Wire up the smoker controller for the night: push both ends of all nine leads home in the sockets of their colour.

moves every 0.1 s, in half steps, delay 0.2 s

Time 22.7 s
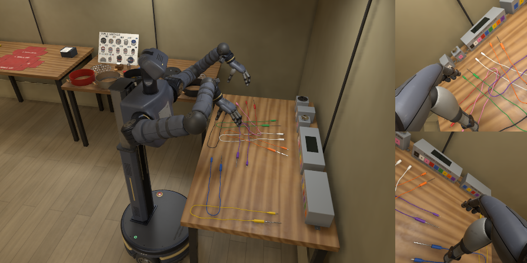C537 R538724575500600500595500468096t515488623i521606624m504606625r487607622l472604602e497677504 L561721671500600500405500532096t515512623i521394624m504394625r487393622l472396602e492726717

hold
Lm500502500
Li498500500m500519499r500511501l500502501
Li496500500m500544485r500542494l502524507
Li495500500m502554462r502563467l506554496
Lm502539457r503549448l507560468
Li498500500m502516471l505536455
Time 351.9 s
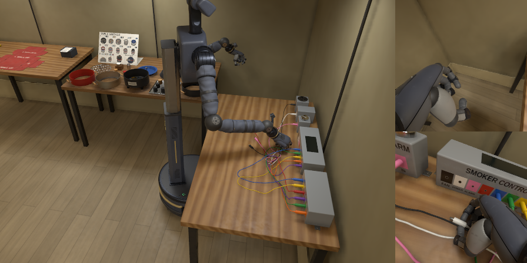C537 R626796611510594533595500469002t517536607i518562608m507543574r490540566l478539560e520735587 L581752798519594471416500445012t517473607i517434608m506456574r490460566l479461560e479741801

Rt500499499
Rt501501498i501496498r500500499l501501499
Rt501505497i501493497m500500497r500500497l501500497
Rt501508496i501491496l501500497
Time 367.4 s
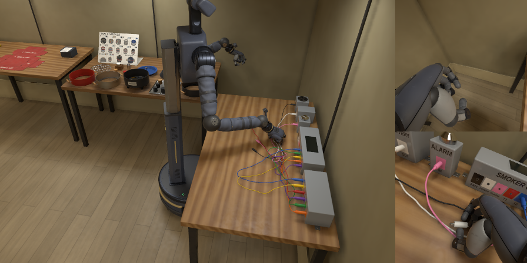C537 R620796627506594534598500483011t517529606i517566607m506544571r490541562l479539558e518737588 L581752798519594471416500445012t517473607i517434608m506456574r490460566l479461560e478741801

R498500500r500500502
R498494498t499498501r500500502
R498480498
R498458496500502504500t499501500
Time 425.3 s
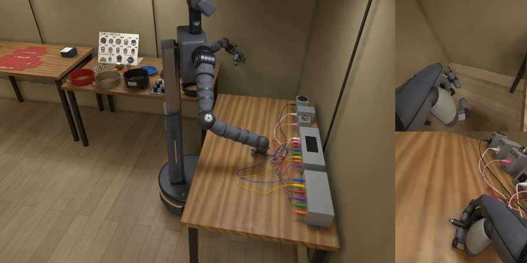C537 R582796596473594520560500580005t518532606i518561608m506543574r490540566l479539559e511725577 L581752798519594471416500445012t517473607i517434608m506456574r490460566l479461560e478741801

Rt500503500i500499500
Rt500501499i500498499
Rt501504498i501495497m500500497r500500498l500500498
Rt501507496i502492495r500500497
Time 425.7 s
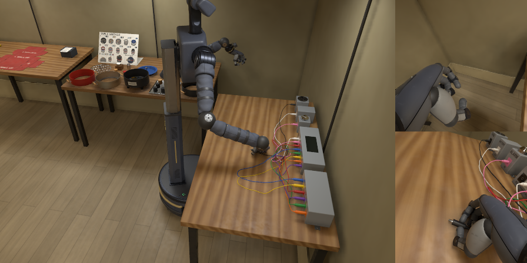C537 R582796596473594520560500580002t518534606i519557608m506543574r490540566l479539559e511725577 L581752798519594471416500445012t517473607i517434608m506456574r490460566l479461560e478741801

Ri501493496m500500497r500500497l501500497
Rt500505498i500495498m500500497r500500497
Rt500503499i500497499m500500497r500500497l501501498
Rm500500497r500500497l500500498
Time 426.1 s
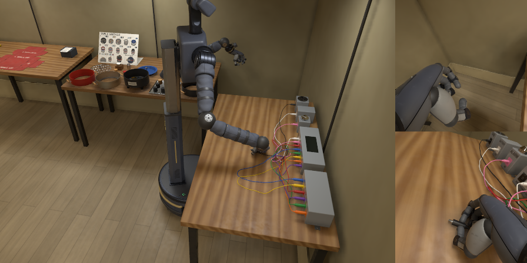C537 R582796596473594520560500580000t518535605i519556607m506544571r490540563l479539557e511725577 L581752798519594471416500445012t517473607i517434608m506456574r490460566l479461560e478741801

Rm500500497r500500497l500500498
Rt500504498i501495498m500500497r500501498l500500498
R500498500t501508496i502492496m500501498
R500494502t501510496i502490495m500501498r500501499l500501499
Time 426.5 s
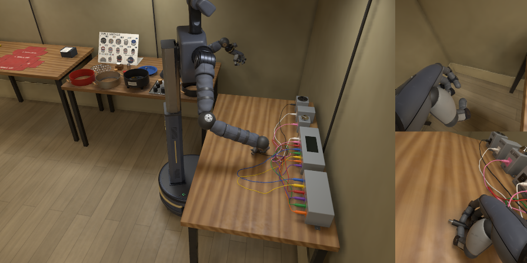C537 R582796596473594521560500580001t518534606i519556608m507544567r490540559l479540554e511725577 L581752798519594471416500445012t517473607i517434608m506456574r490460566l479461560e478741801

R503488506t501510495m500501498r499501498l500501499
R507484509t501511495i500490495l500501499
R512482517502508502500m500500499r500501498l500501499
R516482525504518504500m500500499r500501499l500501499
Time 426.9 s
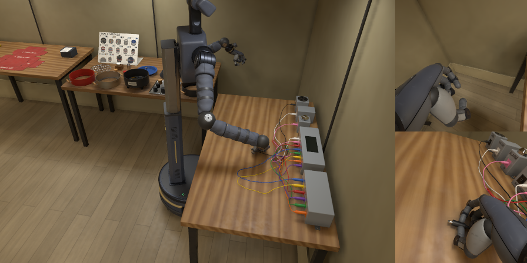C537 R583794597473594520560500580000t517535606i520556608m507545564r490542557l478541552e511725577 L581752798519594471416500445012t517473607i517434608m506456574r490460566l479461560e478741801

R521486530507524505500
R523488536507526507500
R528488538507528507500
R532492537507530505500
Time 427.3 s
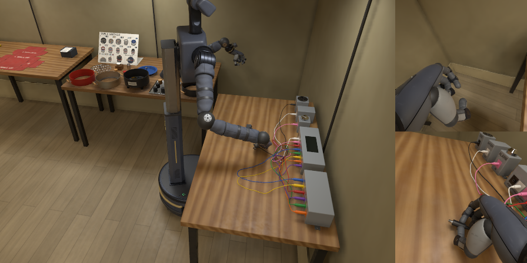C537 R587791603473592528571500571000t517535606i519555608m507545563r490542556l478542551e510725577 L581752798519594471416500445012t517473607i517434608m506456574r490460566l479461560e478741801

R532496539504532504500
R534500541502532502500
R536500541500530500500
R538498539500530498500
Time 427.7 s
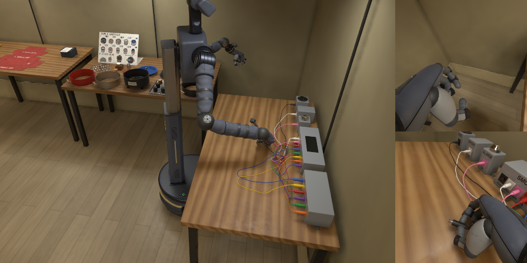C537 R594789612477590537585501552000t517535606i519555608m507545563r490542556l478542551e510728579 L581752798519594471416500445012t517473607i517434608m506456574r490460566l479461560e478741801

R539500535500530498500t502512494i502489493
R539500533500526500500t502510495i502490494
R535498527500522500500
R530500521500520498500
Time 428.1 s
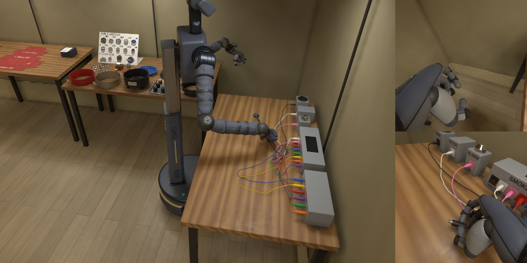C537 R603790620486590541595500532000t517535606i522555608m507545563r490542556l478542551e510731582 L581752798519594471416500445012t517473607i517434608m506456574r490460566l479461560e478741801

R522500516500514498500e507506507
R513500511500508500500
R506498503500504500500
R502500502500502500500
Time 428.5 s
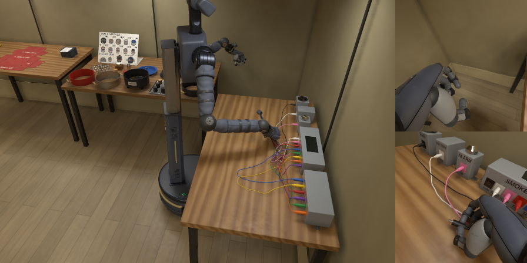C537 R609789625492590543598500520000t518535606i519555608m507545563r490542556l478542551e512734585 L581752798519594471416500445012t517473607i517434608m506456574r490460566l479461560e478741801

R500500500
hold
R498500502
R499500506
R501500510
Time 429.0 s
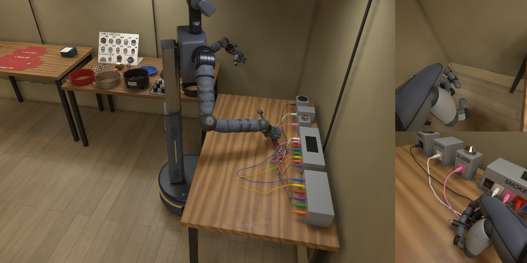C537 R610789625492590543598500518000t518535606i519555608m507545563r490542556l478542551e513734585 L581752798519594471416500445012t517473607i517434608m506456574r490460566l479461560e478741801

R501498512500502500500
R499498512
R499500512500502500500
R501500512
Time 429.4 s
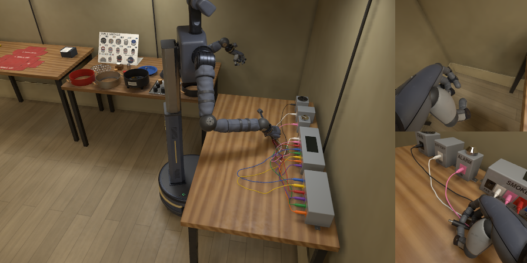C537 R610789627493590543599500517000t518535606i519555608m507545563r490542556l478542551e513734585 L581752798519594471416500445012t517473607i517434608m506456574r490460566l479461560e478741801

R501500512500502500500
R501498512
R499498512
R499500512500502500500
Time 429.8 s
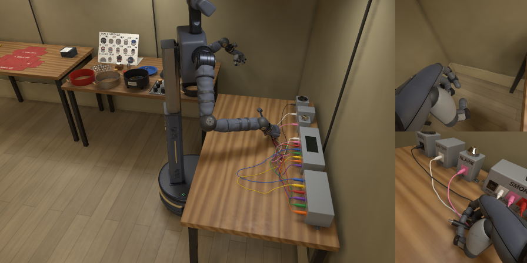C537 R610789630493590543599500516000t518535606i519555608m507545563r490542556l478542551e513735586 L581752798519594471416500445012t517473607i517434608m506456574r490460566l479461560e478741801

R501500512
R501500510
R501500512
R501500512500502500500
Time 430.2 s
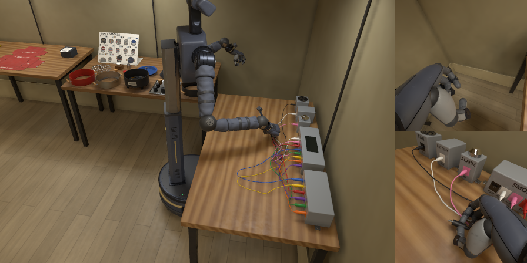C537 R610789632494590543599500515000t518535606i519555608m507545563r490542556l478542551e513736587 L581752798519594471416500445012t517473607i517434608m506456574r490460566l479461560e478741801

R501498512
R501498512
R501498512500502500500
R501498512
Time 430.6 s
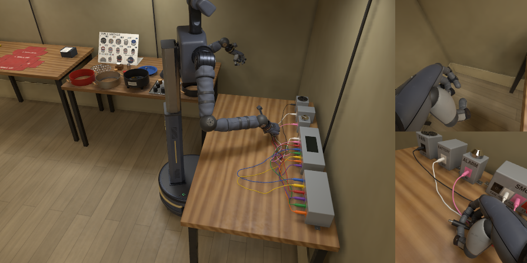C537 R611789634494590543599500514000t518535606i519555608m507545563r490542556l478542551e513737589 L581752798519594471416500445012t517473607i517434608m506456574r490460566l479461560e478741801

R501500512
R501500512500502500500
R501500512
R501498512
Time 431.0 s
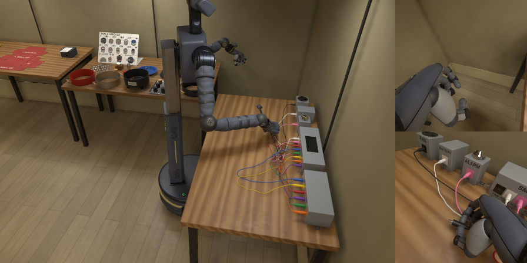C537 R611789637494590544599500513000t518535606i519555608m507545563r490542556l478542551e513738590 L581752798519594471416500445012t517473607i517434608m506456574r490460566l479461560e478741801

R501498512500502500500
R501500512
R501500512
R503498512
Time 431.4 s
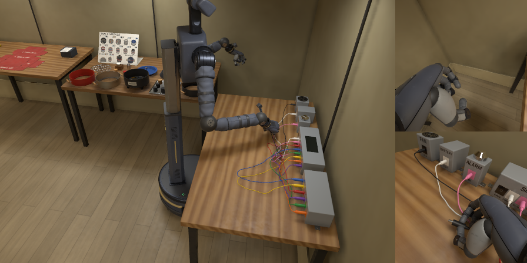C537 R611789639495590544599500512000t518535606i519555608m507545563r490542556l478542551e513740591 L581752798519594471416500445012t517473607i517434608m506456574r490460566l479461560e478741801

R503500512500502500500
R501500512
R501498514500502500500t502513493i502488493
R501498512r500501499l500500499
